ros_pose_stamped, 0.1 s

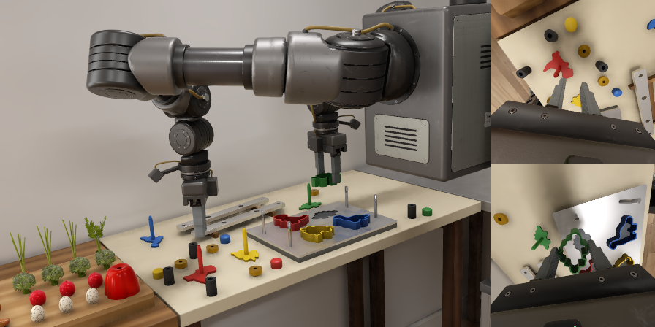R 499 -46 952, 0 0 -100, -100 5 0, 54. L 434 378 936, 1 0 -100, 83 -56 0, 28. Base. Camera -558 850 1347, 83 -50 -24, -53 -84 -8
right_pose: {position: {x: 0.4991, y: -0.0465, z: 0.9521}, orientation: {x: 0.690, y: -0.723, z: 0.000, w: 0.002}}
right_gripper: {position: 0.0544}
left_pose: {position: {x: 0.4337, y: 0.3776, z: 0.9359}, orientation: {x: 0.883, y: 0.470, z: 0.005, w: 0.000}}
left_gripper: {position: 0.0276}
base: {forward: 0.0000, left: 0.0000, turn_left: 0.000}

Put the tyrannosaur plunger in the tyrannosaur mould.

right_pose: {position: {x: 0.4843, y: -0.0243, z: 0.9234}, orientation: {x: 0.764, y: -0.645, z: -0.003, w: 0.002}}
right_gripper: {position: 0.0500}
left_pose: {position: {x: 0.4119, y: 0.3951, z: 0.9356}, orientation: {x: 0.893, y: 0.450, z: 0.001, w: -0.002}}
